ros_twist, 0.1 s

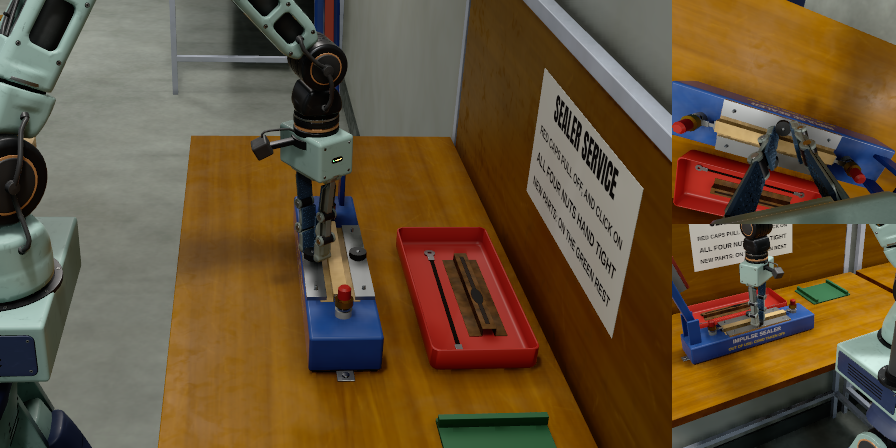R 432 210 94, 2 1 -100, -55 83 0, 23. Base. Camera 324 -1057 806, 9 88 -47, 100 -9 4

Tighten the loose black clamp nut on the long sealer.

twist: {linear: {x: 0.000, y: 0.000, z: 0.000}, angular: {x: 0.00, y: 0.00, z: 0.00}}
gripper: {position: 0.000}
cmd_vel: {linear: {x: 0.000, y: 0.000}, angular: {z: 0.00}}
